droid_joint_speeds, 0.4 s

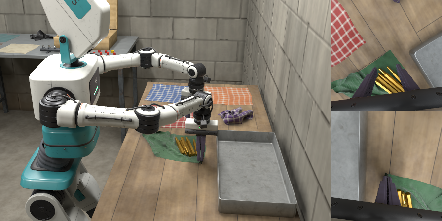R joints 84 2 -89 53 85 -87 -31, 565 -14 23, 0 0 -100, -99 15 0, 2. L joints 90 30 -89 76 89 -91 -75, 553 182 77, 0 0 -100, 86 -50 0, 60. Torso joints 329. Base. Camera 432 -1441 876, -1 91 -41, 100 1 0

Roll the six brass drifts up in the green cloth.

[0.00, 0.00, 0.00, 0.00, 0.00, 0.00, 0.00, 0.98, -0.05, -0.04, -0.08, -0.21, -0.01, 0.11, 0.44, 0.72, -0.002, 0.000, 0.000, 0.000]
